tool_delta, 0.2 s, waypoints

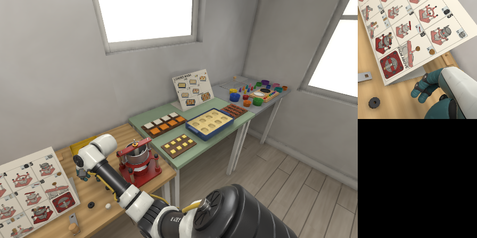R -373 587 411, 1 100 0, -98 1 18, 39, tips 15 20 124, 24 74 125, 6 74 125, -10 41 66, -22 39 60. Base. Camera 747, 0 56 83, 100 0 0

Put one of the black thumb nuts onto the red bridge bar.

R532521554499500486499t500500500i500501500m500501500r500500500l500500500 B500500500
